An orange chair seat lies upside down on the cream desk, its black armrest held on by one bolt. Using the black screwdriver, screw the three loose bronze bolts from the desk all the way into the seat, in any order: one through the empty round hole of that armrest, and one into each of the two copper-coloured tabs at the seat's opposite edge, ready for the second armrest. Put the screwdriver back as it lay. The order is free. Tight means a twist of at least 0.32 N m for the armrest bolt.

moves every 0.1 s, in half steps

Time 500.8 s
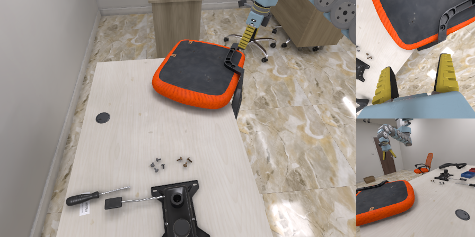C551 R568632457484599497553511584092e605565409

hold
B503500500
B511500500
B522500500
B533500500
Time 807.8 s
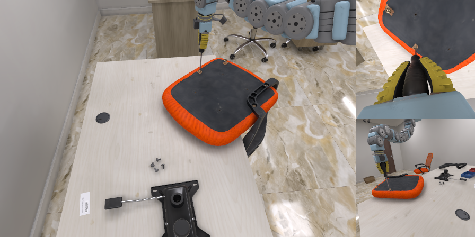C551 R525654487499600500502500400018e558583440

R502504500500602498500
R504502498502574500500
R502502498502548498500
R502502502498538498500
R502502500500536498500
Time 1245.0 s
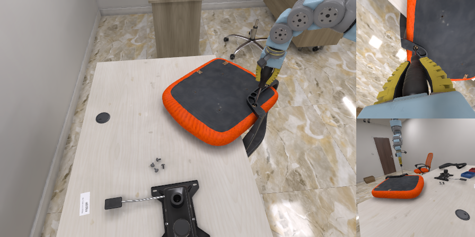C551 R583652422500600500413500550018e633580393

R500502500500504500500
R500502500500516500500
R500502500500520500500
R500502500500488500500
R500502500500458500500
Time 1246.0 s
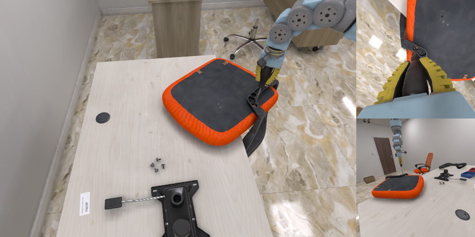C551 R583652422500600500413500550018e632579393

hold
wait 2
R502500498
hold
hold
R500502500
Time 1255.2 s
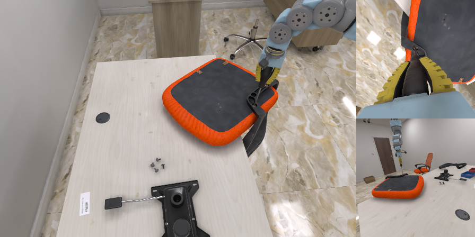C551 R583652422500600500409500541018e632579394

hold
hold
hold
hold
R502502500
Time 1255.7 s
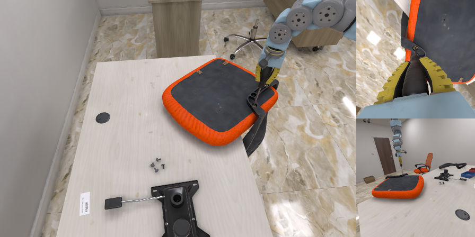C551 R583652422500600500409500541018e632579394

hold
hold
hold
hold
hold
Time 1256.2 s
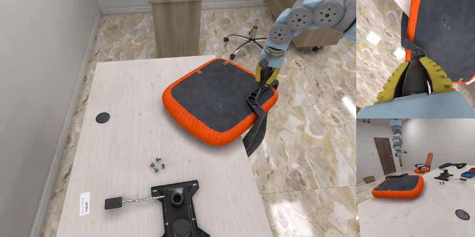C551 R583652422500600500409500541018e632580393

hold
R502500498
R502496498
R500494500
R500494500
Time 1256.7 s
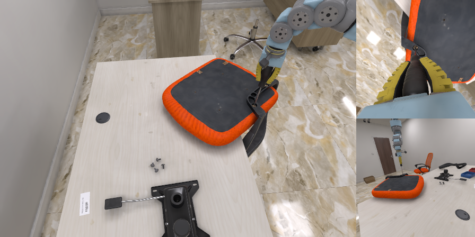C551 R583651422500600500409500541018e633580393

hold
hold
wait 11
R500498500
hold
R500498500
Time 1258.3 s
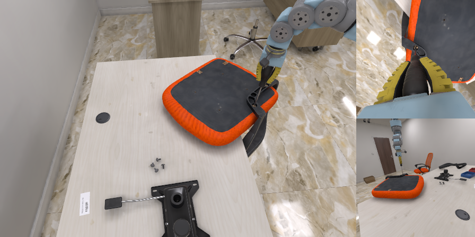C551 R583651422500600500409500541018e633580393

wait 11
R500500500
R500502500
R500504500
hold
R498502500
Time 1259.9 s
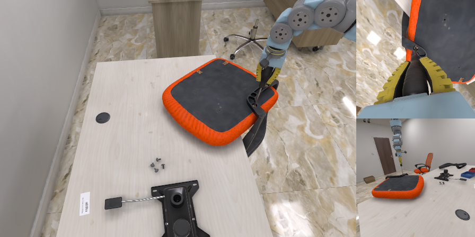C551 R584652421500600500409500541018e633580393

R498502500
R500502500
R500502500
hold
hold
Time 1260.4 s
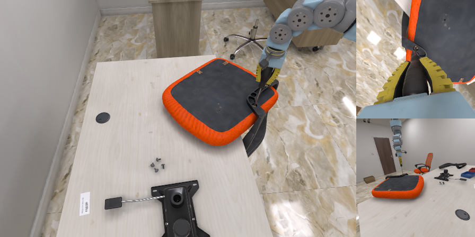C551 R583652421500600500409500541018e633580393

R500504500
R500500500
hold
hold
hold
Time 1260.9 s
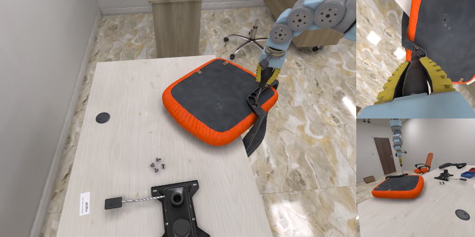C551 R584652421500600500409500541018e633580393

hold
hold
R500502500
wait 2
R500504500
hold
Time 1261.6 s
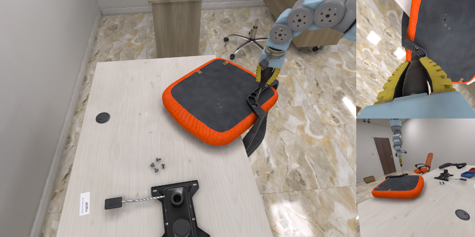C551 R583652421500600500409500541018e632580393

hold
R500502498
hold
hold
hold
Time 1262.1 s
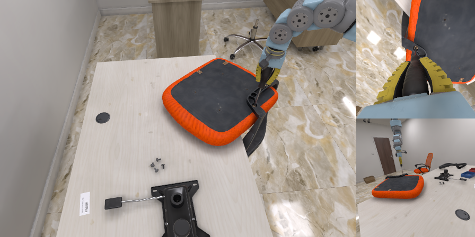C551 R583652421500600500409500541018e632580393

R502504500
hold
R502502502
hold
R500504502
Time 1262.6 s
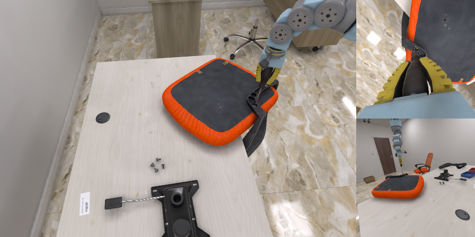C551 R584652422500600500409500541018e633580393

hold
hold
R502502498
hold
hold
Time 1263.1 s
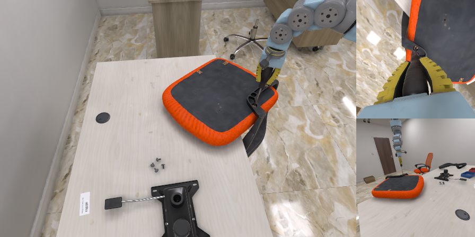C551 R584652421500600500409500541018e633580393

R500504500
R500504500
hold
R500502500
hold
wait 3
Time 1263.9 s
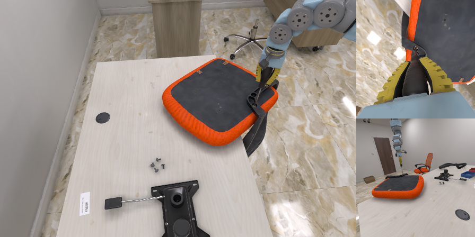C551 R583652422500600500409500541018e633580393

R502502500
hold
hold
hold
R502504498
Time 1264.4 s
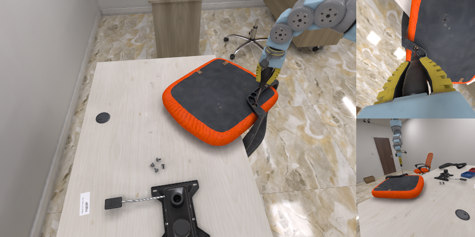C551 R584652421500600500409500541018e633580393

R500504498
R500504500
hold
hold
R500502500
hold
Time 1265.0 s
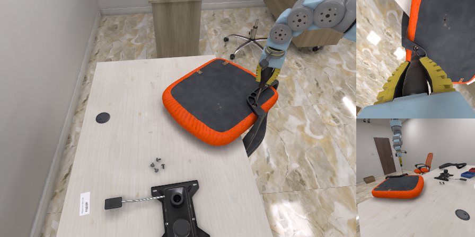C551 R583652422500600500409500541018e633580393

hold
hold
R502498500
hold
R500496500
R498494500
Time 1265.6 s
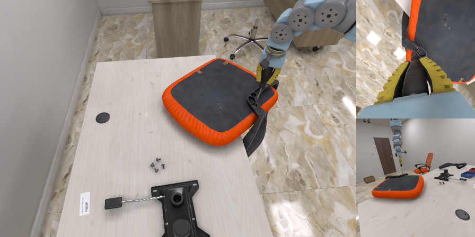C551 R584652421500600500409500541018e633580393

R500496500
hold
hold
hold
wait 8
R498498500
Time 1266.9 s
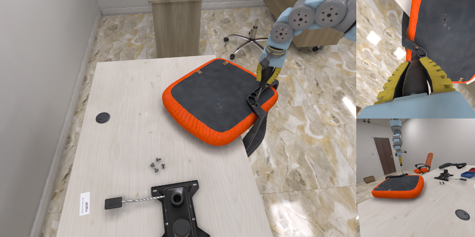C551 R584651421500600500409500541018e633580393

hold
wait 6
R500500500
R500504500
R500504500
R500504500
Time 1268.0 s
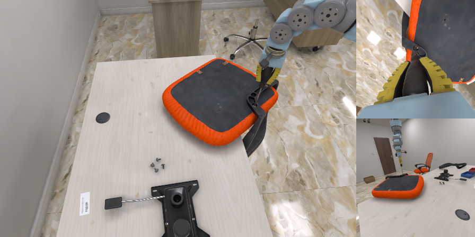C551 R584652421500600500409500541018e633580393

R498504500
R500504500
R500504500
hold
R502500500500500500500
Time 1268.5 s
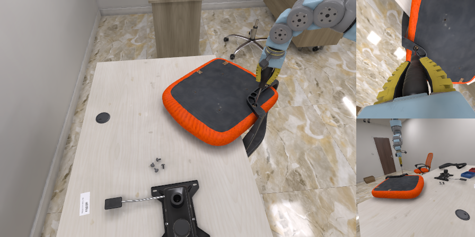C551 R584652422500600500409500541018e632580393

hold
hold
hold
hold
hold
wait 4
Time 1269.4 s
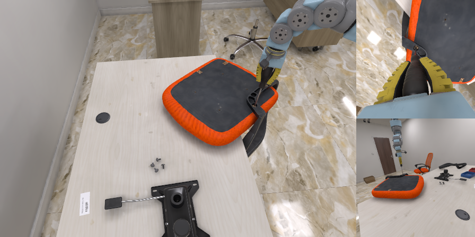C551 R584652421500600500409500541018e633580393

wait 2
R500502500
R500504500
R500504500500496500500
R500502500500490500500
R500502500500486500500
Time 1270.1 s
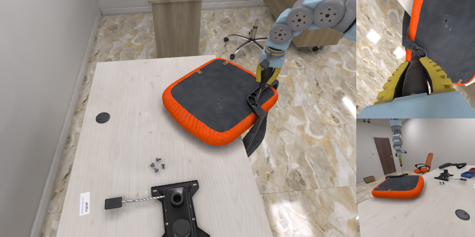C551 R584652421500600500407501537018e632580393

R500504500500484500500
R500502500500484500500
R504502500500484502500
R500502500500484500500
R502502500500484500500
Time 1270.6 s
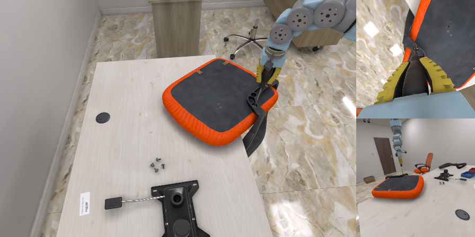C551 R583652421501600500402501522018e633580394

R502504500500484500500
R502504500500484500500
R500504500500484498500
R502504500500484500500
R502504500500484500500
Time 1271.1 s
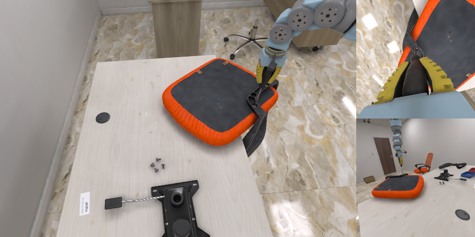C551 R584652422500600499400500507018e633580394

R502504500500484500500
R502504500500484500500
R502504500500484500500
R502502500500484500500
R502504500500484500500
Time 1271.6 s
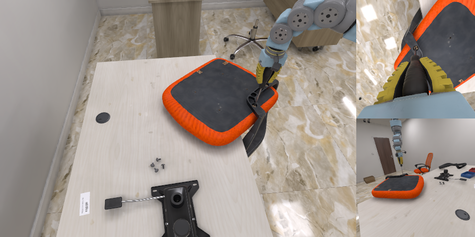C551 R584652421500600500400500492018e633581394

R502504500500484500500
R502504500500484500500
R502504500500484500500
R500504500500484498500
R502504498500484500500
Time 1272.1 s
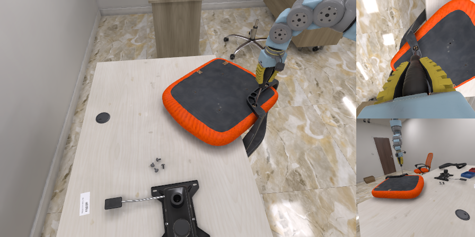C551 R584652422501600499403500476018e633580394

R502504498500484500500
R502504500500484500500
R500502500500484498500
R502504498500486500500
R502504498500486500500
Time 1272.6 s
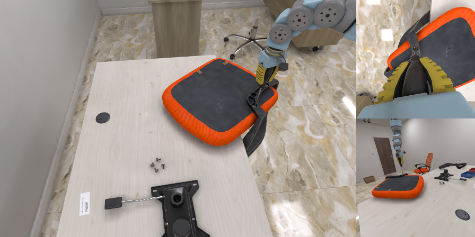C551 R584652422500600500407500462018e633580394

R502504500500484500500
R502504500500484500500
R502502500500484500500
R502504498500484500500
R502504498500484500500
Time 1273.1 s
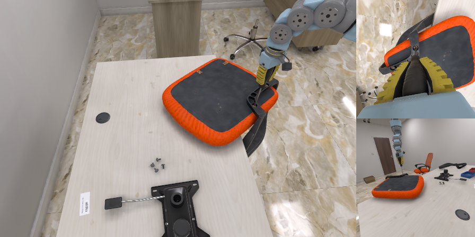C551 R584652422500600500414500449018e633581394

R502504498500484500500
R500504498500484498500
R500504498500484498500
R502504498500484500500
R502504502498484500500
